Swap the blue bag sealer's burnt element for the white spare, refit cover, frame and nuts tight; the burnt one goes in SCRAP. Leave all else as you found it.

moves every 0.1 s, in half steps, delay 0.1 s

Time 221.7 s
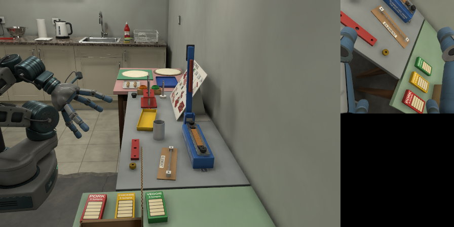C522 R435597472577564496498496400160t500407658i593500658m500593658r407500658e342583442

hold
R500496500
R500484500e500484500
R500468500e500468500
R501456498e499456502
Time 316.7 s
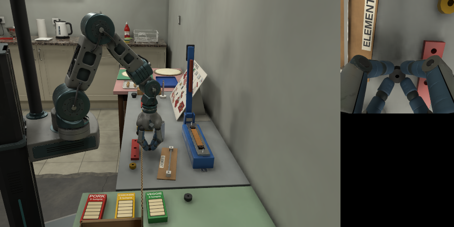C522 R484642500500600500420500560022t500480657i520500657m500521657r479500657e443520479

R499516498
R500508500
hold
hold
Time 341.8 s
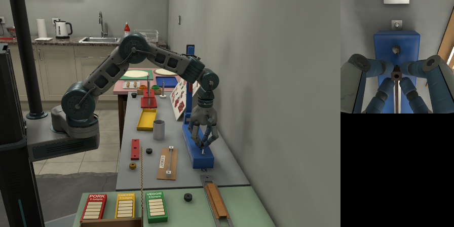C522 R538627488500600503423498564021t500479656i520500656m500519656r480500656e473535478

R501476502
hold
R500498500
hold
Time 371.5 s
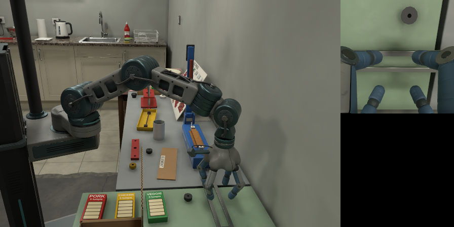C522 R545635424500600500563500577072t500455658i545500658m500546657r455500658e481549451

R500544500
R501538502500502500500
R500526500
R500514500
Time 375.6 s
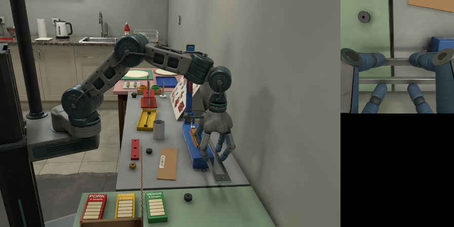C522 R542616452500600500564500577059t500461658i539500658m500539658r461500658e473533465

R488492618e486484546
R487498616e490486546
R488500620e495488549
R488500620e497492549
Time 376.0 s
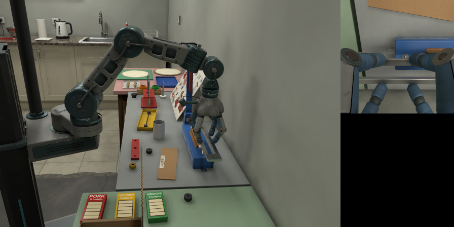C522 R539614478500600500564500577059t500461658i539500658m500539658r461500658e470529476

R487500616
R487510610
R490524598
R495538564
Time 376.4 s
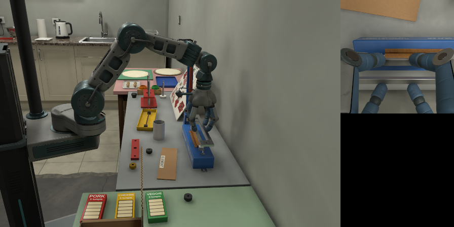C522 R537615503500600500564500577059t500461658i539500658m500539658r461500658e470528487

R496546528
R497534505
R500518500
hold
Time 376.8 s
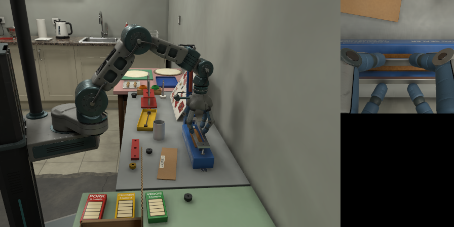C522 R536623512500600500563500577059t500461658i539500658m500539658r461500658e473530491

hold
R499498498
hold
hold
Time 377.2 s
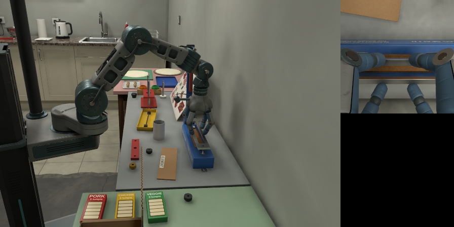C522 R536624511500600500563500577059t500461658i539500658m500539658r461500658e473530491

R500500500
R500502500
R500504500
R500504500
R500506500
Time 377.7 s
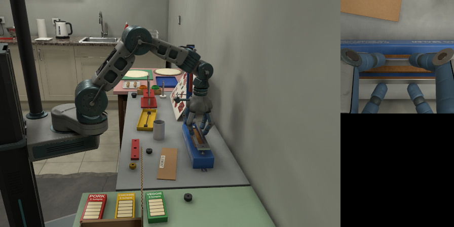C522 R536625511500600500563500577059t500461658i539500658m500539658r461500658e473530491

R500510500
R500510500
R500512500
R500510500
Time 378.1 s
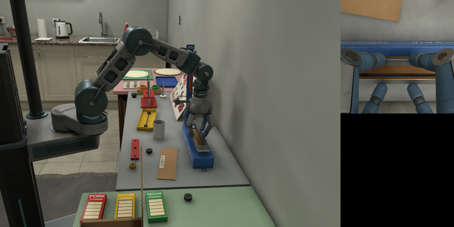C522 R536627511500600500563500577059t500461658i539500658m500539658r461500658e474531492

R500510500
R500510500
R500510500
R500510500
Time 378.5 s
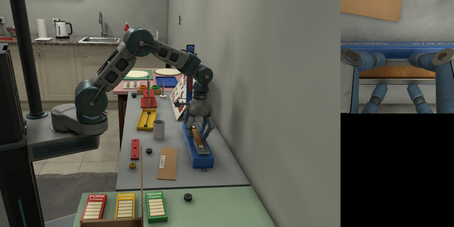C522 R536630511500600500563500577059t500461658i539500658m500539658r461500658e475532492

R498510501
hold
R500498500
hold
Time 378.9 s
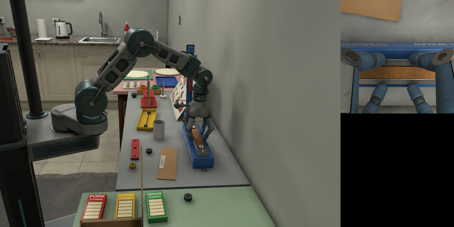C522 R536631511500600500563500577059t500461658i539500658m500539658r461500658e475532492

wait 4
Rt500513496
Rt500509497i486500496m500487496r515500495
R498494501t500501499i497500498m500497498r503500498
R498488501t500495500i505500500m500505500r494500500
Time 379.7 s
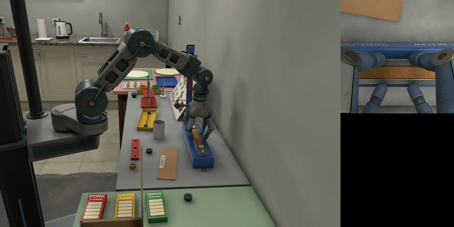C522 R536631511500600500563500577059t500461658i539500658m500539658r461500658e476532492

R500478500t500494500i507500500m500507500r493500500
R500470500t500494500m500507500r492500500
R500468500t500497500m500504500r496500500
R500470500i501500500
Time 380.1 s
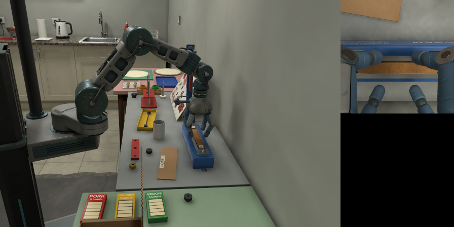C522 R536626511500600500563500577071t500455657i545500657m500545657r455500658e474530492

R500480500
R500492500
R500498500
hold
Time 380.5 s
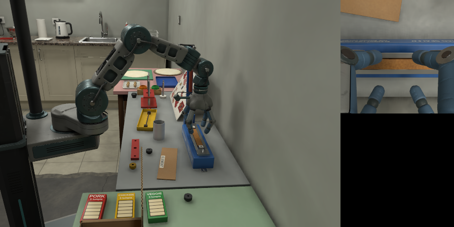C522 R536622511500600500563500577072t500454657i546500657m500546657r454500658e473529491

hold
R474506495500478500500t500512500i488500500m500488500r512500500
R443512489500454500500
R411514480499430498500t500512500i488500500m500488500r513500500
R391520475500412500500t500501499i498500499m500498499r503500499
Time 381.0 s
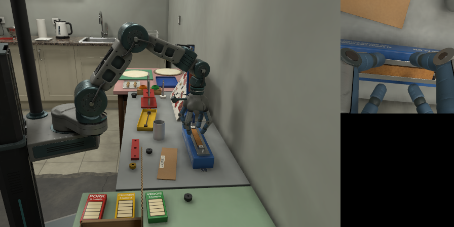C522 R530624510500600500550500587056t500463658i538500658m500538658r462500658e469527490

R378522472500404500500t500505499i492500498m500492498r508500498
R375524471500400500500t500505500i495500500m500495500r505500500
R378522472501402502500t500503501i497500501m500497501
R387522474499408502500i500500501m500501500r500500501
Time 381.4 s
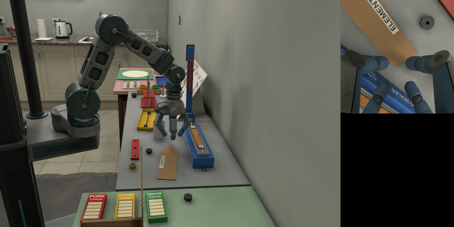C522 R505628504501600500483500599041t500470657i530500656m500530656r470500657e451520482

R409518480499426502500t500505498i492500497m500493497r508500497
R436512487499448502500t500501500i499500500m500499500r501500500
R467506493501474502500t500504499i495500498m500495499r506500498
Rt500506498i491500497m500491497r509500497
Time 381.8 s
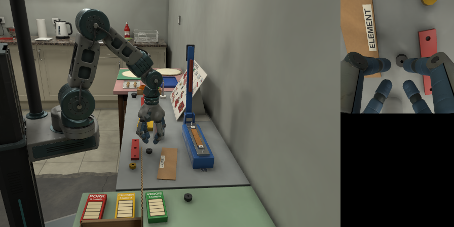C522 R485632500501600500433501575034t500473657i526500656m500527656r475500656e438517477

Rt500499500i502500501m500502501r497500501
Rm500504502
Rt500495502
Rt500498501
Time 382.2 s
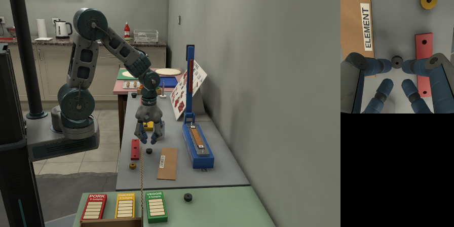C522 R484633500500600500431500572033t500473656i525500656m500526656r475500656e438517477

R500512500
R500534500
R500550500e533516515
R502552501e536520517
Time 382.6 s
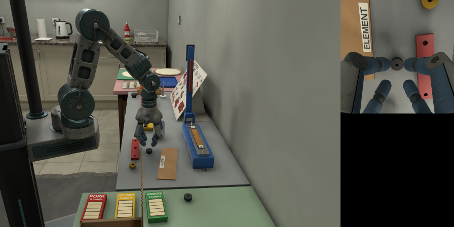C522 R484636500500600500431500573037t500471657i528500657m500528657r472500657e440518478

R500540500e529516515
R500524500e517510508
R500510500
R500502500
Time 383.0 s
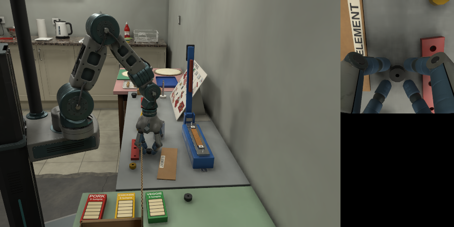C522 R484645500500600500431500573037t500471657i528500657m500528657r472500657e446521481

hold
hold
hold
Rt500505500i496500500m500495500r505500500
hold
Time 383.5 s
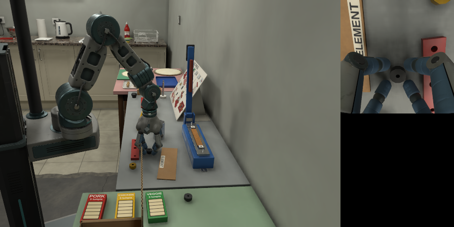C522 R484645500500600500431500573037t500471657i528500657m500528657r472500657e447521481

Rt500505500i496500500
Rt500505500i496500500m500495500r505500500
Rt500505500i496500500m500495500r505500500
Rt500501500i496500500m500500501r505500500
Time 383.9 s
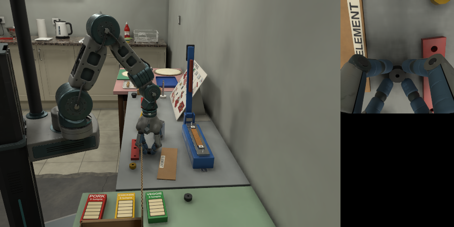C522 R484645500500600500431500573026t500477658i524500657m500523657r477500657e447521481

Rt500502499i497500499m500497499r503500499
Rt500505497i493500496m500491495r507500496
Rt500508496i488500494m500487493r511500494
Rt500508496r512500494
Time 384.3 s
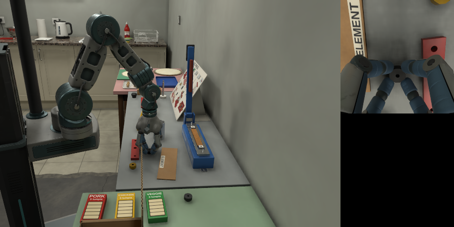C522 R484645500500600500431500573024t500479657i522500657m500522657r479500657e447521481

Rr511500495
hold
hold
R500496500
R500490500
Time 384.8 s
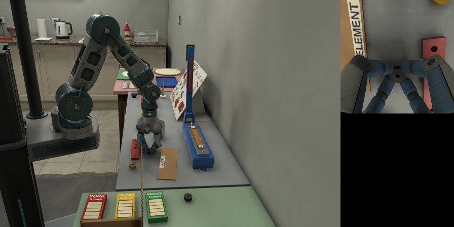C522 R484645500500600500431500573023t500479657i522500657m500521657r480500657e447521481

R500484500
R500480500
R500474500
R500470500
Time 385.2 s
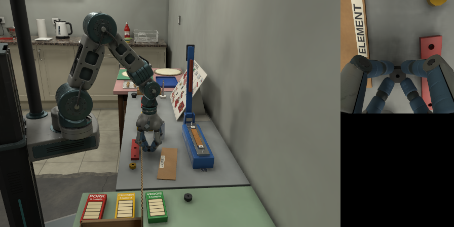C522 R484641500500600500431500573023t500479657i522500657m500521657r480500657e444520480

R500468500
R500476500
hold
R500498500498500501500
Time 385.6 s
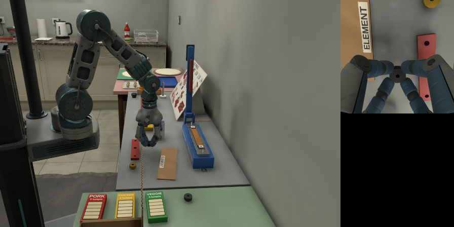C522 R484636500500600500431500573023t500479657i522500657m500521657r480500657e440518478

hold
hold
R512480511500492500500
R526458524500482500500
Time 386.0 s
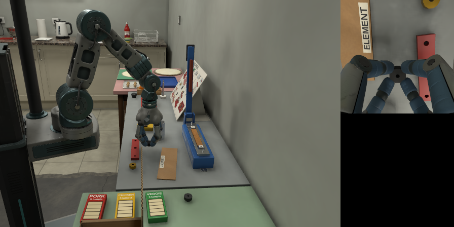C522 R484635500500600499431500572023t500479657i522500657m500521657r480500657e440518478

R543438540500472500500
R557428553500464500500
R572432563500456500500
R580446571500448500500
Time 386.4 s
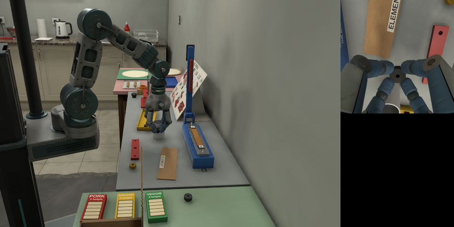C522 R495621509501600500416501555023t500479657i522500657m500521657r480500657e440517480

R587466579500444500500
R590482583500442500500
R592492584500440500500
R592500582500440500500e581542566
